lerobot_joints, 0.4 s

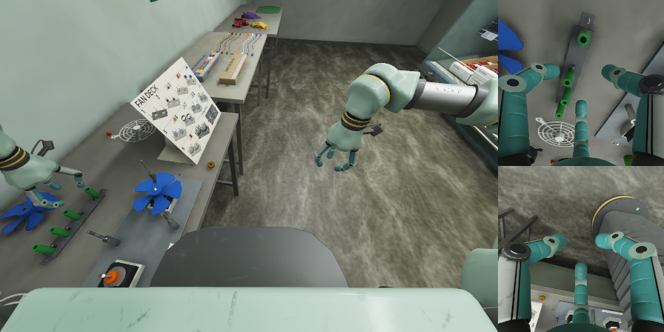R joints 104 53 -104 116 -115 101 50, 442 -258 175, 0 0 -100, -94 35 0, 43, tips 0 -29 146, 26 15 146, -26 15 146. L joints 98 90 -101 100 -127 104 -74, 360 579 128, 2 7 -100, 62 -79 -4, 60, tips 0 38 146, 34 -19 147, -33 -19 147. Torso joints 478. Base. Head 0 52. Camera 100 2 587, 62 0 -79, 0 -100 0
{"right_j1.pos": 104.3, "right_j2.pos": 52.6, "right_j3.pos": -103.6, "right_j4.pos": 115.5, "right_j5.pos": -114.5, "right_j6.pos": 101.3, "right_j7.pos": 50.3, "right_grip.pos": 30, "right_thumb_x.pos": 0.0, "right_thumb_y.pos": -29.1, "right_thumb_z.pos": 146.4, "right_index_x.pos": 25.5, "right_index_y.pos": 14.8, "right_index_z.pos": 146.4, "right_middle_x.pos": -25.8, "right_middle_y.pos": 15.0, "right_middle_z.pos": 146.4, "left_j1.pos": 97.6, "left_j2.pos": 89.7, "left_j3.pos": -101.0, "left_j4.pos": 100.0, "left_j5.pos": -127.4, "left_j6.pos": 103.9, "left_j7.pos": -73.8, "left_grip.pos": 42, "left_thumb_x.pos": 0.0, "left_thumb_y.pos": 37.7, "left_thumb_z.pos": 146.3, "left_index_x.pos": 33.5, "left_index_y.pos": -19.3, "left_index_z.pos": 147.0, "left_middle_x.pos": -33.2, "left_middle_y.pos": -18.6, "left_middle_z.pos": 146.8, "t1.pos": 477.7, "forward.pos": 0.0, "left.pos": 0.0, "turn_left.pos": 0.0, "pan.pos": 0.0, "tilt.pos": 51.7}

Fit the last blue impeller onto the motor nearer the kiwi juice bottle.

{"right_j1.pos": 104.3, "right_j2.pos": 52.6, "right_j3.pos": -103.6, "right_j4.pos": 115.5, "right_j5.pos": -114.5, "right_j6.pos": 101.3, "right_j7.pos": 50.3, "right_grip.pos": 30, "right_thumb_x.pos": 0.0, "right_thumb_y.pos": -29.6, "right_thumb_z.pos": 146.0, "right_index_x.pos": 25.7, "right_index_y.pos": 15.0, "right_index_z.pos": 146.3, "right_middle_x.pos": -25.8, "right_middle_y.pos": 15.2, "right_middle_z.pos": 147.0, "left_j1.pos": 92.8, "left_j2.pos": 89.5, "left_j3.pos": -101.3, "left_j4.pos": 78.5, "left_j5.pos": -123.5, "left_j6.pos": 93.8, "left_j7.pos": -82.8, "left_grip.pos": 42, "left_thumb_x.pos": 0.0, "left_thumb_y.pos": 37.6, "left_thumb_z.pos": 146.2, "left_index_x.pos": 33.0, "left_index_y.pos": -18.9, "left_index_z.pos": 146.5, "left_middle_x.pos": -33.0, "left_middle_y.pos": -18.6, "left_middle_z.pos": 146.8, "t1.pos": 477.7, "forward.pos": -0.1, "left.pos": 0.0, "turn_left.pos": 0.0, "pan.pos": 0.1, "tilt.pos": 51.7}
